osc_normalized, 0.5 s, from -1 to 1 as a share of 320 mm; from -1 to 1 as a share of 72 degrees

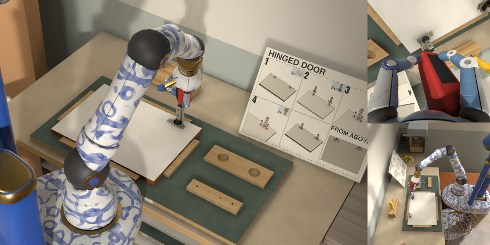R 544 93 174, 22 23 -95, 68 66 32, 42, tips 0 -26 145, 31 13 145, -20 20 145. Base. Camera -597 -817 1411, 57 46 -68, 65 -76 4

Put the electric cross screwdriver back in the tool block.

[0.006, -0.003, 0.000, 0.003, 0.001, 0.250, 0.62, 0.000, 0.004, -0.004, -0.003, -0.002, -0.005, -0.013, 0.004, 0.017, 0.000, 0.000, 0.000]
